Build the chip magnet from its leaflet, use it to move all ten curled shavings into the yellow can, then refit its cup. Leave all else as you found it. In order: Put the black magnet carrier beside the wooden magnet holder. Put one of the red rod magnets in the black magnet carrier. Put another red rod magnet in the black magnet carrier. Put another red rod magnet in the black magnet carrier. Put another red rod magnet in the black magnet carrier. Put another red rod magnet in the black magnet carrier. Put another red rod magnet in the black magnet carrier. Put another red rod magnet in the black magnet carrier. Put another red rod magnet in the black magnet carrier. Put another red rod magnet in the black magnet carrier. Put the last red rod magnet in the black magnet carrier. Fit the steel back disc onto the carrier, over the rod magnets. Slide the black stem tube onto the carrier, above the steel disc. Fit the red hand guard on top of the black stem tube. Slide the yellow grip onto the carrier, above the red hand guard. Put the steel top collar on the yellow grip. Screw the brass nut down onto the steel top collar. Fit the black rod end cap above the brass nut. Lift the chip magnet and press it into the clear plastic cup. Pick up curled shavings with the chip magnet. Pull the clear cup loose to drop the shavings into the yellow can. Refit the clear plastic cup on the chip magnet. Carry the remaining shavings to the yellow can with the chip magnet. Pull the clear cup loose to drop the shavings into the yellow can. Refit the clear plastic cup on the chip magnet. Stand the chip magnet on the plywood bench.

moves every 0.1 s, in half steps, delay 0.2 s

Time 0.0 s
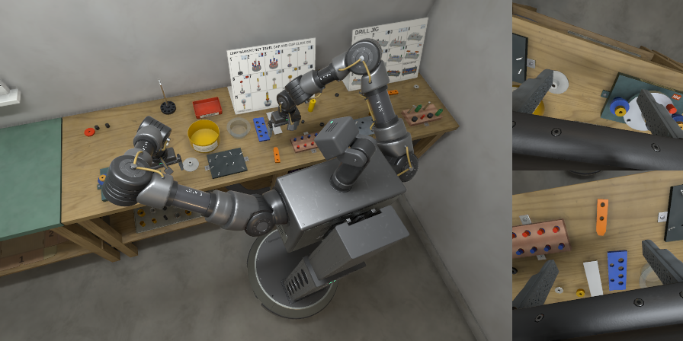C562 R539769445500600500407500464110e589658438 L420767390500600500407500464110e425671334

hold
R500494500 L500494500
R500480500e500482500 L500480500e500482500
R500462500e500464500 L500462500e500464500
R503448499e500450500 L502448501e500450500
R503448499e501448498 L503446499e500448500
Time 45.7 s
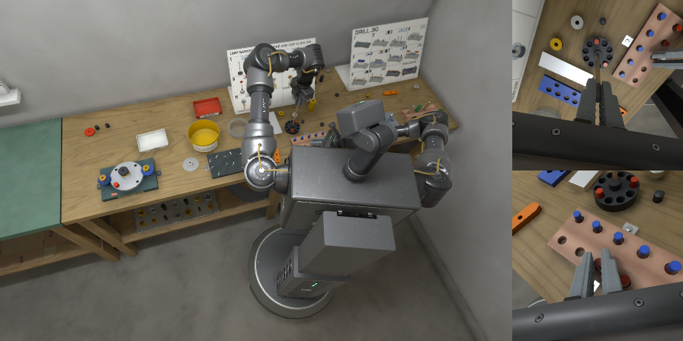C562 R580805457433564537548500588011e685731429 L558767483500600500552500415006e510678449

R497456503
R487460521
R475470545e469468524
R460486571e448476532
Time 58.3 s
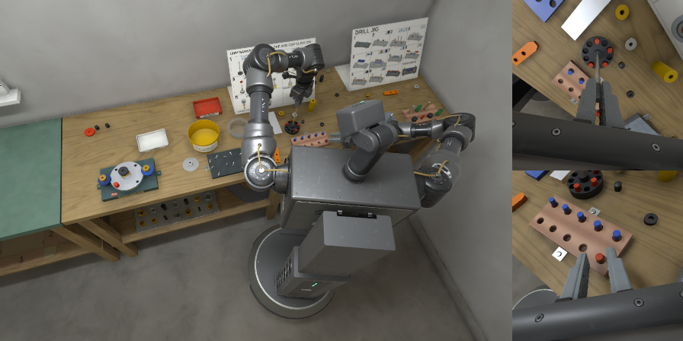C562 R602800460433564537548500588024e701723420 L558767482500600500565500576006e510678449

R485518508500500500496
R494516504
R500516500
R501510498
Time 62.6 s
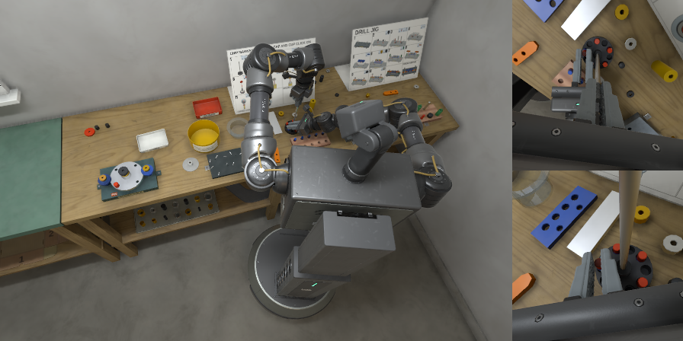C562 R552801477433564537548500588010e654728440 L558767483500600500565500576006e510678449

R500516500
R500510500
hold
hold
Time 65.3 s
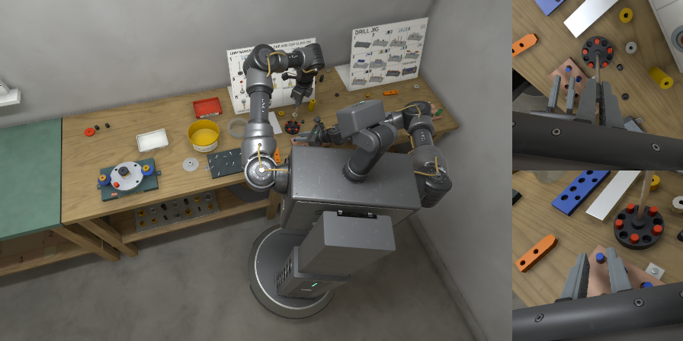C562 R562800460433564537548500588024e668728437 L558767483500600500557500582006e510679449

R485518508500500500495
R492516504
R500516500
hold
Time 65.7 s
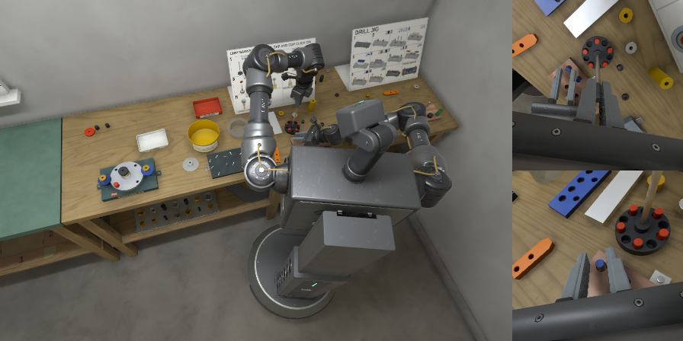C562 R559803462433564537548500588019e664730438 L558767483500600500557500582006e510679449

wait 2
R498500499500500500490
hold
R500500500
hold
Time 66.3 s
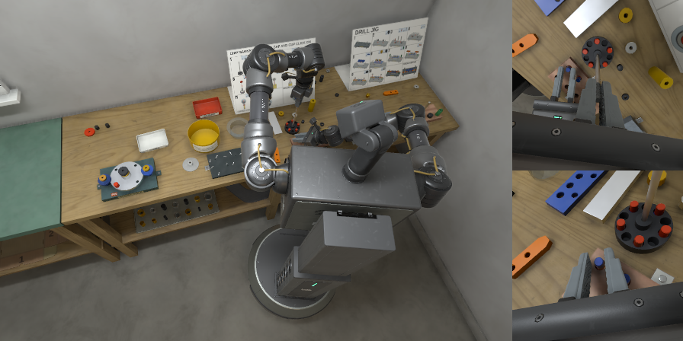C562 R559805462433564537548500588019e664732437 L558767483500600500557500582006e510679449

hold
hold
R500486500
R500474500
R500458500
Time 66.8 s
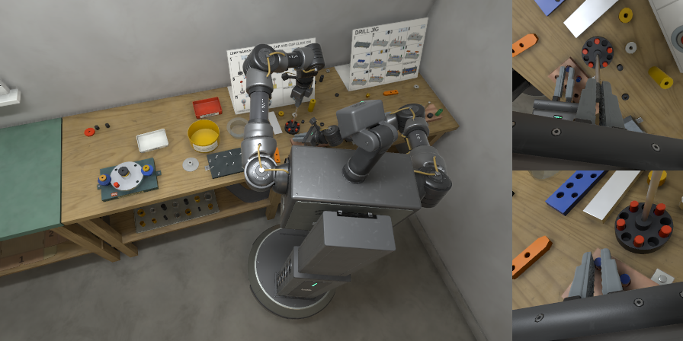C562 R559805462433564537548500588011e664732437 L558767483500600500557500582006e510679449

R503456503
R515460524
R533478548
R550492575e526474498
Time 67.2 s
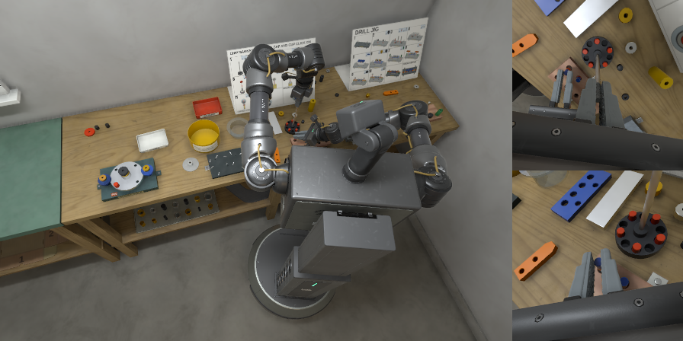C562 R559798462433564537548500588011e665727438 L558767483500600500557500582006e510679449

R558504586
R556506581
R543506562
R524502535
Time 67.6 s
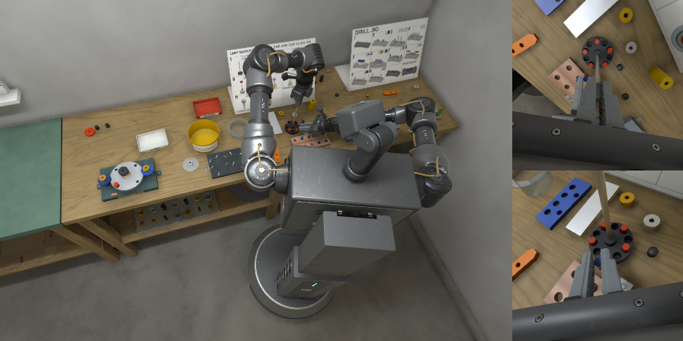C562 R567796474433564537548500588011e670722438 L558767483500600500557500582006e510679449

hold
hold
hold
hold
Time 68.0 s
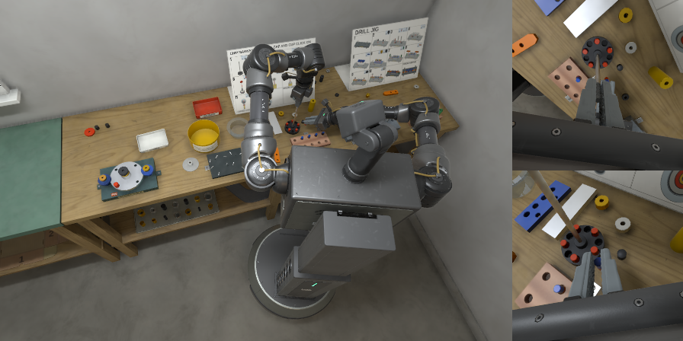C562 R573797483433564537548500588011e672722437 L558767483500600500557500582006e510679449

R478500510
R457502522
R442504530
R447506529
R462506519
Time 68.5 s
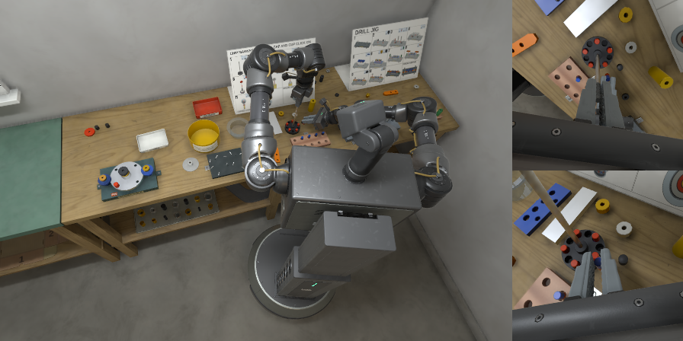C562 R569797485433564537548500588011e668723438 L559767482500600500557500582006e510679449

R482510511
R495512503
R500514500
R501514498
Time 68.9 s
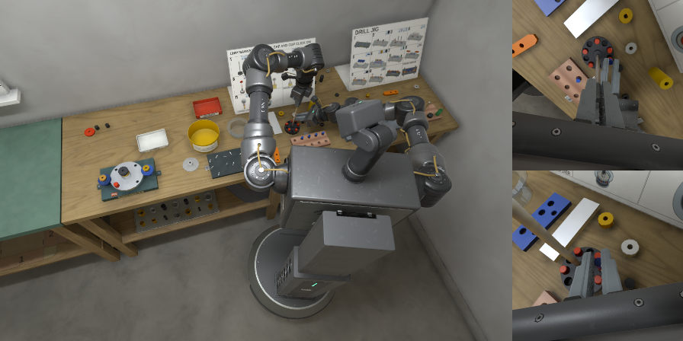C562 R562799489433564537548500588011e660725440 L558767483500600500557500582006e510679449

R501516498
R500516500
R500516500
R500516500
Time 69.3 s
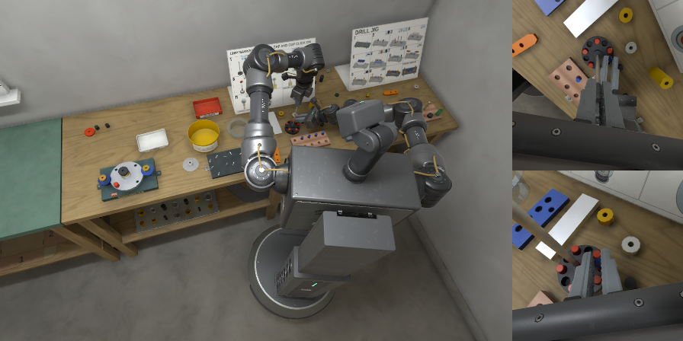C562 R562802489433564537548500588011e659727440 L558767483500600500557500582006e510679449

R501516498
hold
R501504498
R500500500
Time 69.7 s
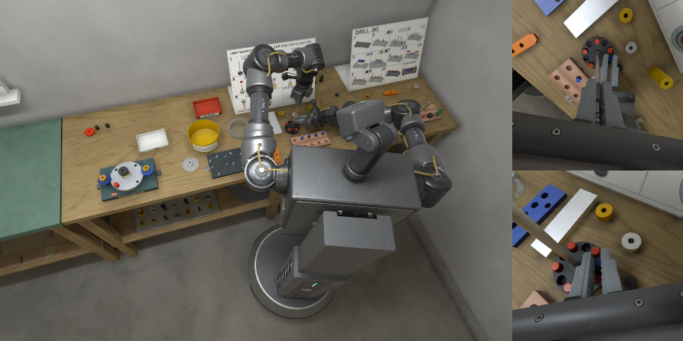C562 R562805489433564537548500588011e658729439 L558767483500600500557500582006e510679449

hold
hold
R500500500501500498505
hold
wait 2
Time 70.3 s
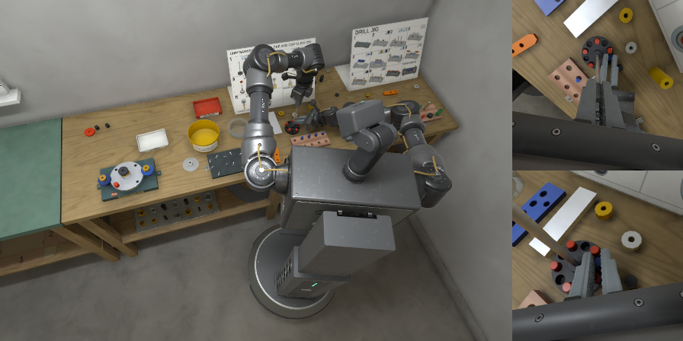C562 R562805489433564537548500588011e658730439 L558767483500600500557500582006e510679449

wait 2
R501494498
R501484498
R506472496
R514466490
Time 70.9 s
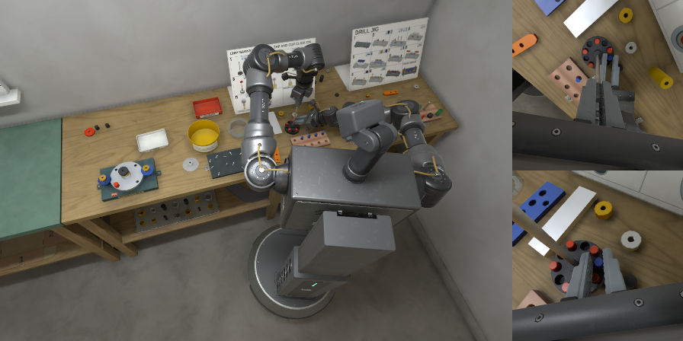C562 R562805489433565537548500588016e658729439 L558767483500600500557500582006e510679449

R522470469499500502504
R528482440e549480493
R531496411500500500507e555492486 L501498498500512500500
R529502398 L501496498500530500500
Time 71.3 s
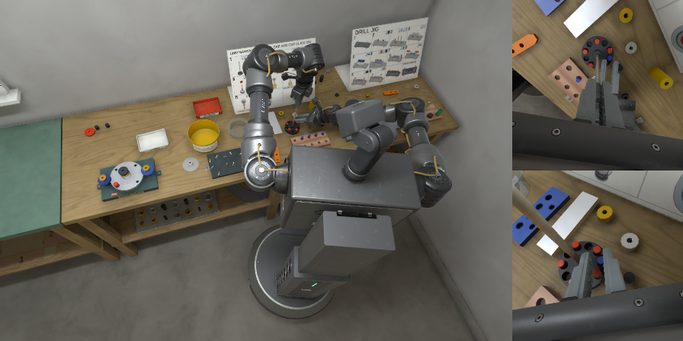C562 R564800487433564537548500588016e662725439 L558767483500600500557500582006e510679449

R527504404 L501496498500548500500
R521504421 L501498498500554500500
R515502448 L500500500500544500500
R506500475 L500498500500524500500
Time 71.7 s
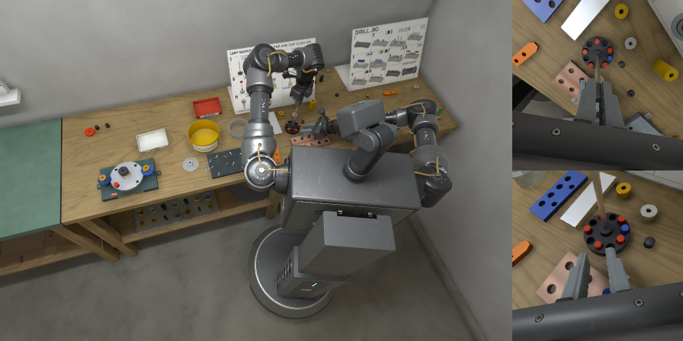C562 R569799469433564537548499587023e672725436 L559766482500600500570500572006e510678449

R501500492
L498498499
hold
R499500502
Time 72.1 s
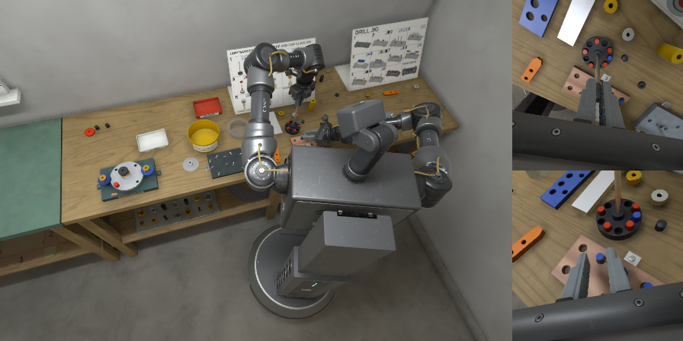C562 R571800463433564537548500588023e676727435 L559767482500600500583500556006e511677449

R492506506
R482512511
R480518510
R485518508500500500497
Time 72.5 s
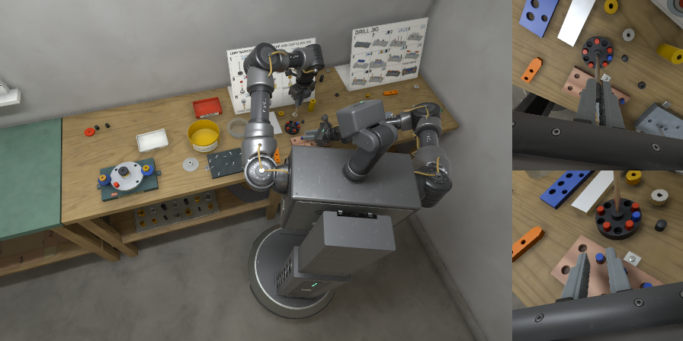C562 R571800463433564537548500588023e675727435 L559767482500600500583500556006e511677449

R495518503
R500514500
R501510498
hold
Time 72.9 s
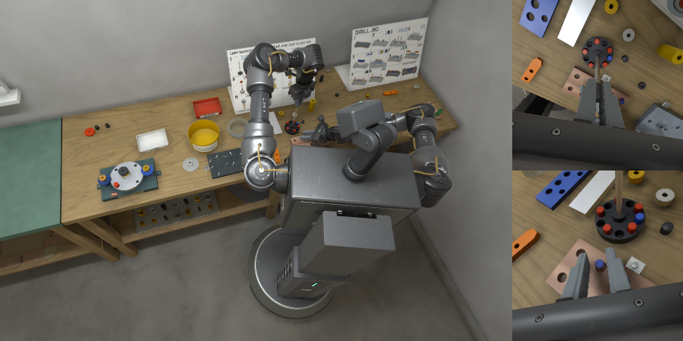C562 R568804465433565537548500588020e672730435 L558767483500600500583500556006e511677449

hold
R500498500500500500489
hold
hold
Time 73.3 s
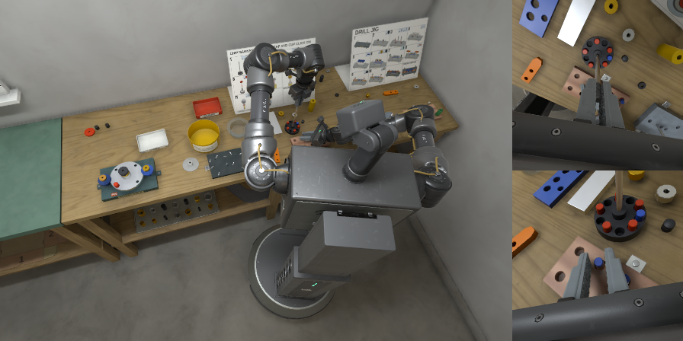C562 R568805465433564537548500588020e672731435 L558767482500600500583500556006e511677449

hold
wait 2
R500490500
R500480500
R500470500
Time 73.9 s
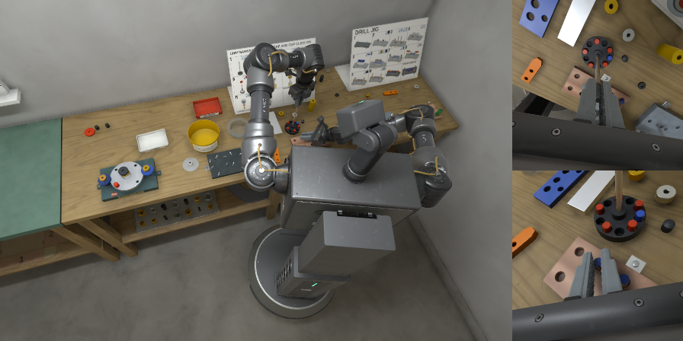C562 R568805465433564537548500588011e672731435 L558767482500600500583500556006e511677449

R498466499
R496462505e499464510
R493462510
R489480522
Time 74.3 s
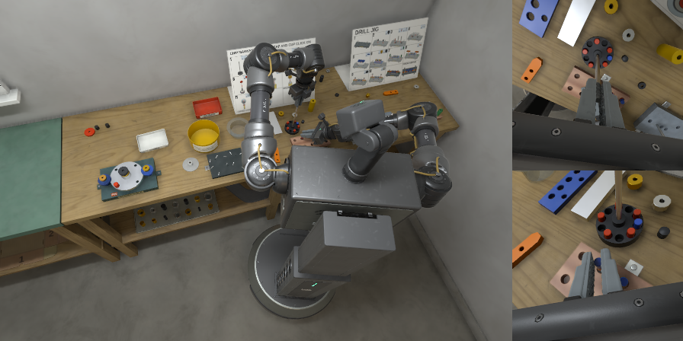C562 R568799465433564537548500588011e672727436 L558767482500600500583500556006e511677449

R484502529
R488510524
hold
hold
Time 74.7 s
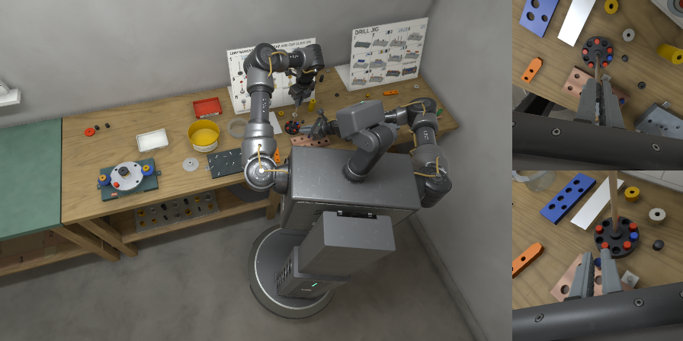C562 R566797469433565537548500588011e670723438 L558767482500600500583500556006e511677449

hold
hold
hold
R479502512
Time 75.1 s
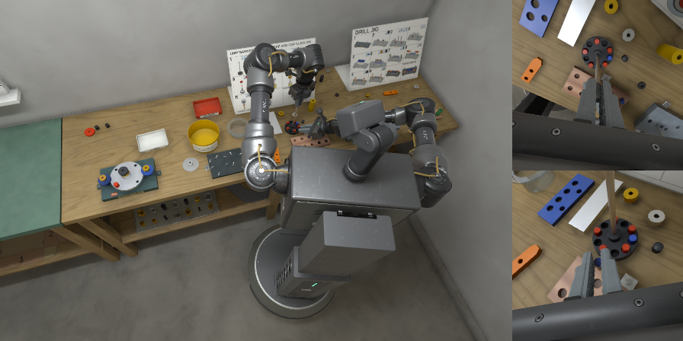C562 R566797470433564537548500588011e669724438 L558767482500600500583500556006e511677449

R457502522
R443504528
R445504527
R463508517
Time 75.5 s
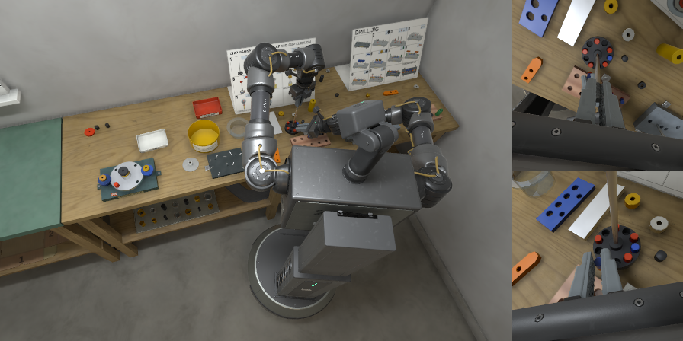C562 R561797472433564537548500588011e665724439 L559767482500600500583500556006e511677449

R482510509
R497514501
R500514500
R499514497
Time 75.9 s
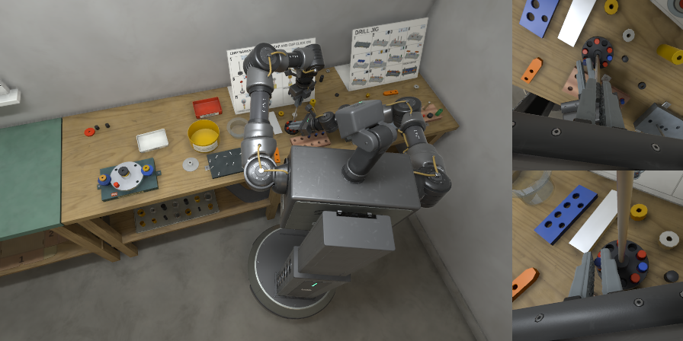C562 R554799476433565537548500588011e657726440 L558767482500600500583500556006e511677449

R498514499
R500516500
R502516501
R501518498
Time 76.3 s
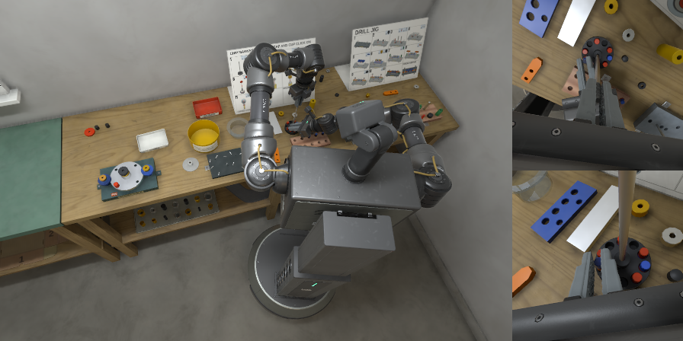C562 R554802476433564537548500588011e657728440 L558767482500600500583500556006e511677449

R501516498
hold
hold
hold
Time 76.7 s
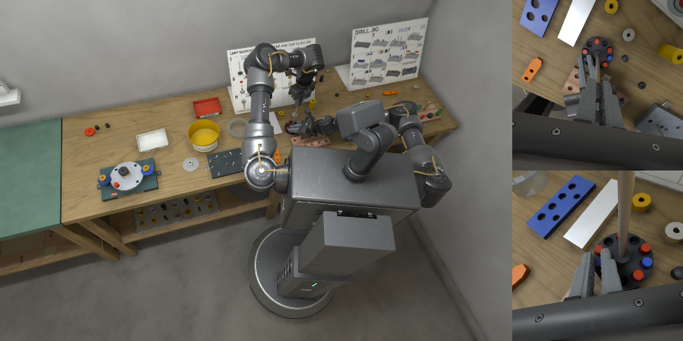C562 R554805476433564537548500588010e656731439 L558767482500600500583500556006e511677449

R500500500500500500506
hold
hold
hold
R501498498
